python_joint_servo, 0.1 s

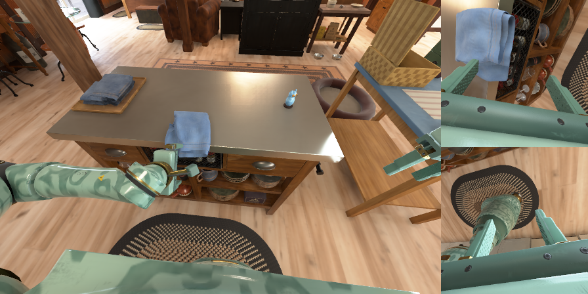R joints 80 89 -68 119 137 -110 66, 353 -399 1085, 1 18 -98, 0 -98 -18, 66. L joints 54 50 -84 143 46 -112 33, 393 171 966, 69 -2 -72, -72 0 -69, 110. Torso joints 370. Base. Head 6 52. Camera 130 7 1406, 62 6 -78, 10 -100 0
right.servo_j([1.401, 1.556, -1.189, 2.077, 2.393, -1.918, 1.155])
right.gripper.move(0.066)
left.servo_j([0.948, 0.878, -1.468, 2.489, 0.810, -1.955, 0.580])
left.gripper.move(0.110)
torso.move(0.370)
base.move(0.000, 0.000, 0.000)
head.move(0.098, 0.900)

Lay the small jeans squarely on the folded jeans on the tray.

left.servo_j([0.886, 0.874, -1.541, 2.456, 0.522, -1.897, 0.591])
